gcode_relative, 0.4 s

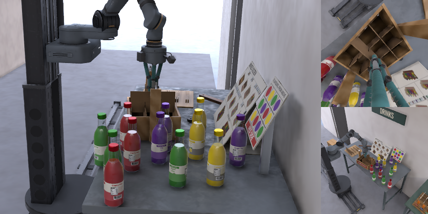R 467 -313 142, 0 0 -100, -17 99 0, 7. Base. Camera 621 -2045 660, -7 95 -31, 100 8 3

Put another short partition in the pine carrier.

G91 G1 X-0.8 Y-0.3 Z-38.2 A0.0 B0.0 C0.0 S0.4
